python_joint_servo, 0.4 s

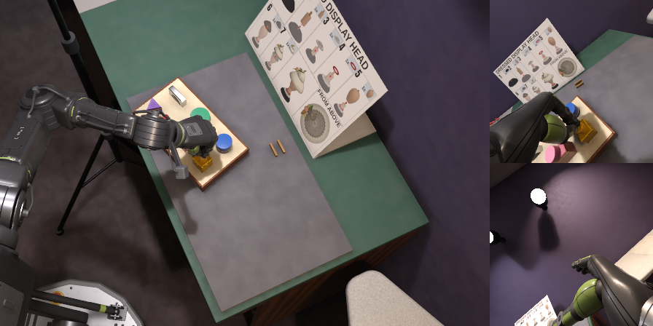R joints 23 21 11 141 -116 64 -108, 403 -117 411, 19 98 -3, 95 -18 28, 96, tips 15 -12 123, 21 106 124, 4 106 125, -13 107 122, -28 104 102. L joints -13 61 23 121 40 -86 49, 389 483 121, 0 0 -100, -82 -58 0, 0, tips 14 -43 124, 23 -48 125, 6 -51 125, -10 -43 55, -22 -42 50. Torso joints 449. Base. Camera 511 -65 1486, -1 36 -93, 99 12 3
right.servo_j([0.393, 0.359, 0.184, 2.464, -2.022, 1.111, -1.891])
right.gripper.move(0.096)
right.move_thumb(0.015, -0.012, 0.123)
right.move_index(0.021, 0.106, 0.124)
right.move_middle(0.004, 0.106, 0.125)
right.move_ring(-0.013, 0.107, 0.122)
right.move_little(-0.028, 0.104, 0.102)
left.servo_j([-0.227, 1.072, 0.400, 2.107, 0.700, -1.510, 0.848])
left.gripper.move(0.000)
left.move_thumb(0.014, -0.043, 0.124)
left.move_index(0.023, -0.048, 0.125)
left.move_middle(0.006, -0.051, 0.125)
left.move_ring(-0.010, -0.043, 0.055)
left.move_little(-0.022, -0.042, 0.050)
torso.move(0.449)
base.move(0.000, 0.000, 0.000)

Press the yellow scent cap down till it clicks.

right.servo_j([0.393, 0.358, 0.183, 2.464, -2.023, 1.111, -1.891])
left.servo_j([-0.233, 1.064, 0.398, 2.104, 0.692, -1.499, 0.845])
left.move_thumb(0.016, -0.056, 0.118)
left.move_index(0.022, -0.044, 0.123)
left.move_middle(0.005, -0.045, 0.122)
left.move_ring(-0.010, -0.042, 0.059)
left.move_little(-0.021, -0.041, 0.054)
